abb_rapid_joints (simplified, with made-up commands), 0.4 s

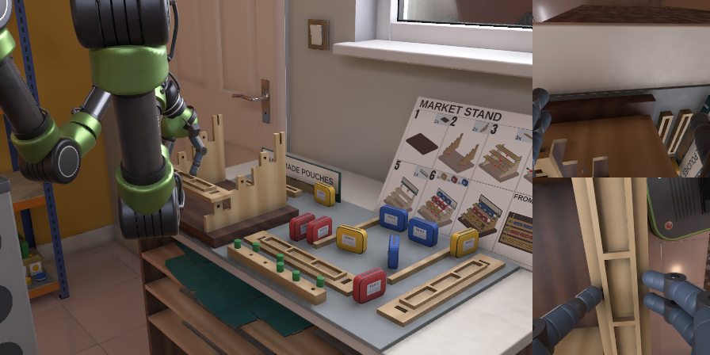R joints -48 16 111 -35 -102 -135, 443 89 991, -1 -1 -100, -98 21 1, 37, tips 0 -27 145, 12 28 147, -12 28 146. L joints 20 19 104 37 -85 158, 608 300 1000, 10 -29 -95, 95 -26 18, 126, tips 0 75 145, 12 -74 147, -12 -74 147. Torso joints 646. Base. Camera -421 -873 1419, 73 60 -33, 63 -78 -3
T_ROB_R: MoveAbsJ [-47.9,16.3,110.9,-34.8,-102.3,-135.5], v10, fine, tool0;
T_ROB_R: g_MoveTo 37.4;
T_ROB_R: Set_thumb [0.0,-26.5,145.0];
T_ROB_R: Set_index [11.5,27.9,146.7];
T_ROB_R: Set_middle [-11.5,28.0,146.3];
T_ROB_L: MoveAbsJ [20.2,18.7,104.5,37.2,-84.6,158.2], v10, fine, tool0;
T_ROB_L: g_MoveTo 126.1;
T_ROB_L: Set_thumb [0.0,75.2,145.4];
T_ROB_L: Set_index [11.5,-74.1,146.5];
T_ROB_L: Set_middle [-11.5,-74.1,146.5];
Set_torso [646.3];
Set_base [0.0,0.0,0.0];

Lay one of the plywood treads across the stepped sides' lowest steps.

T_ROB_R: MoveAbsJ [-47.4,15.4,110.3,-34.5,-100.3,-134.8], v30, fine, tool0;
T_ROB_R: g_MoveTo 22.4;
T_ROB_R: Set_thumb [0.0,-7.5,138.2];
T_ROB_R: Set_index [11.5,11.4,141.7];
T_ROB_R: Set_middle [-11.5,13.9,142.6];
